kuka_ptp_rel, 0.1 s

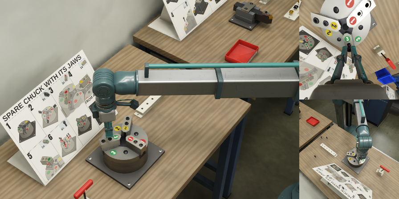R joints 49 92 230 224 0 -92 -7, 648 -691 168, 0 0 -100, 67 74 0, 11. Torso joints 687. Base. Camera 1376 56 1390, -55 -43 -72, -61 79 -1

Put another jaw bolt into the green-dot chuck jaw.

PTP_REL {A1 0.00, A2 -0.13, A3 -0.1, A4 -0.1, A5 0.00, A6 0.13, A7 0.00}
GRIP(0.0)
